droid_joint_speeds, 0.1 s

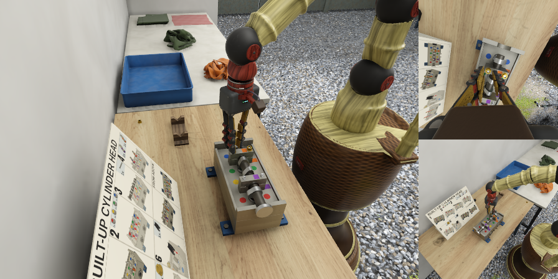R joints -16 3 28 95 0 53 86, 537 146 175, 0 0 -100, -94 -35 0, 21. Torso joints 165. Base. Camera 722 709 659, -15 -76 -63, -98 18 1

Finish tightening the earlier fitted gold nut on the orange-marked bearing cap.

[0.00, -0.07, 0.01, 0.07, 0.00, -0.02, -1.95, 0.84, 0.000, 0.000, 0.000, 0.00]
